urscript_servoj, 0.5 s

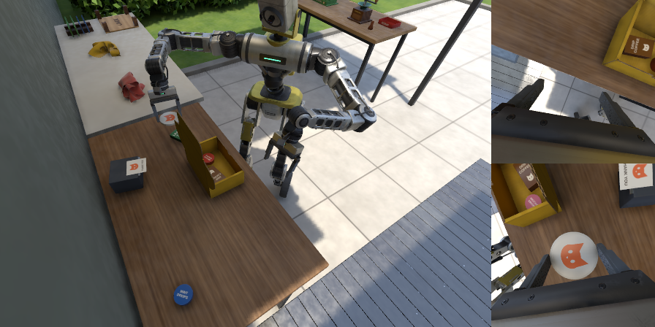R joints 70 84 -65 110 -85 75 -18, 419 -367 156, 26 23 -94, 67 -74 1, 87. L joints 67 41 -61 103 -113 88 25, 505 148 133, 30 -17 -94, -50 -87 0, 105. Torso joints 384. Base. Camera 1112 215 853, -61 -20 -77, -33 94 2
servoj([1.2142, 1.4743, -1.1414, 1.9183, -1.4787, 1.3166, -0.3143]) # right
rq_move(54) # right
servoj([1.1692, 0.7124, -1.0732, 1.8016, -1.9726, 1.5338, 0.4361]) # left
rq_move(11) # left
set_torso([0.384])
set_base([0.000, 0.000, 0.0000])

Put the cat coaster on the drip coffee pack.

servoj([1.1581, 1.3970, -1.1582, 2.3033, -1.7255, 1.2858, 0.3175]) # right
rq_move(70) # right
set_base([0.000, 0.000, 0.0003])
